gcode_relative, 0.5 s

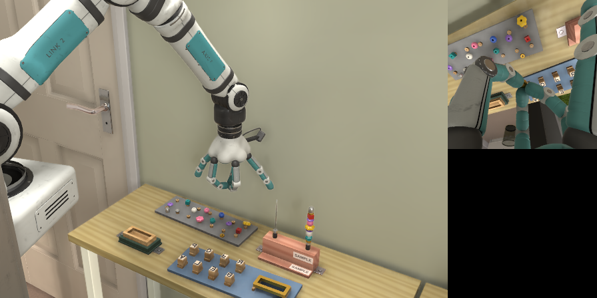R 527 -308 155, 0 0 -100, -100 5 0, 7, tips 0 -11 132, 99 -33 140, 7 10 132, -7 10 132, -98 -32 140. Base. Camera -585 -613 832, 86 25 -44, 28 -96 0

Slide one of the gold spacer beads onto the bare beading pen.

G91 G1 X-30.4 Y-106.6 Z21.9 A0.1 B0.1 C-6.0 S4.0
M100 (index) -1.9 1.1 1.8
